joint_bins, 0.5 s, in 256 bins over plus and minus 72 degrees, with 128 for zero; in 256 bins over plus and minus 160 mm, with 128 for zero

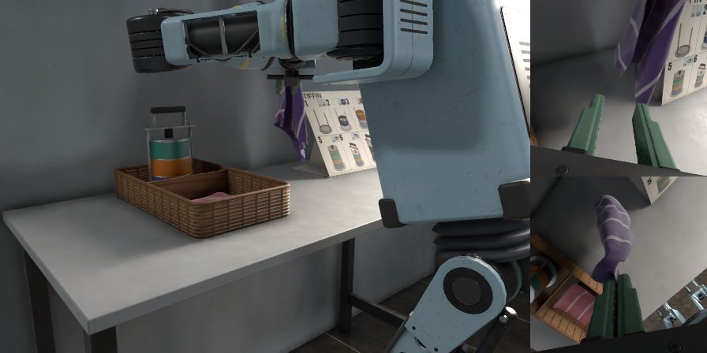R joints 140 12 -94 61 116 -108 87, 522 -86 455, -1 -2 -100, -57 -82 2, 2. L joints 103 37 -82 139 40 -74 70, 429 20 282, 66 -49 -57, -60 -80 -1, 30. Torso joints 469. Base. Camera -379 793 304, 74 -64 -22, -66 -76 0

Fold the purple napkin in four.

128 128 128 128 128 128 128 0 118 105 118 123 97 97 153 70 128 128 128 128
